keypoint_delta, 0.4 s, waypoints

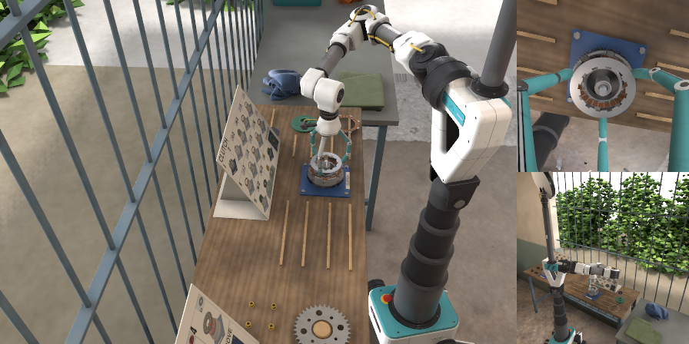R 179 1165 1280, 0 100 0, 43 0 90, 106, tips 0 -60 200, 51 30 199, -51 29 199. Base. Camera 1257, -4 68 73, 100 5 0

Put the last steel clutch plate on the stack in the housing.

R500508500506499514494499487t500502500i497498500m503499500 B500500500
